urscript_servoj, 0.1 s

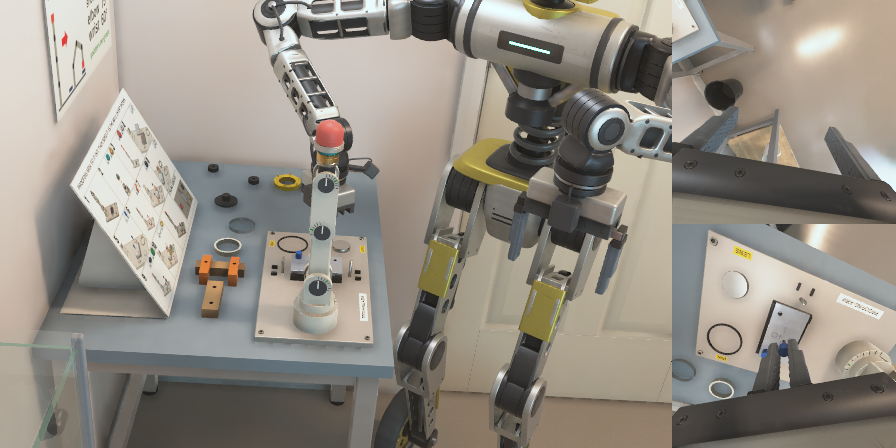R joints 71 65 -108 122 62 -65 87, 312 -259 98, 0 0 -100, 38 92 0, 12. L joints 90 38 -76 77 -93 104 -142, 528 235 353, 0 0 -100, 0 100 0, 110. Torso joints 456. Base. Camera 1469 452 936, -74 -44 -51, -55 83 8
servoj([1.2323, 1.1345, -1.8881, 2.1215, 1.0831, -1.1320, 1.5153]) # right
rq_move(228) # right
servoj([1.5673, 0.6687, -1.3179, 1.3394, -1.6316, 1.8143, -2.4786]) # left
rq_move(0) # left
set_torso([0.456])
set_base([0.000, 0.000, 0.0000])

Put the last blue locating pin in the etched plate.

servoj([1.1847, 1.1344, -1.9040, 2.1797, 1.0045, -1.1306, 1.5958]) # right
rq_move(255) # right
servoj([1.5675, 0.6677, -1.3183, 1.3380, -1.6321, 1.8140, -2.4792]) # left
set_base([0.000, 0.000, 0.0004])
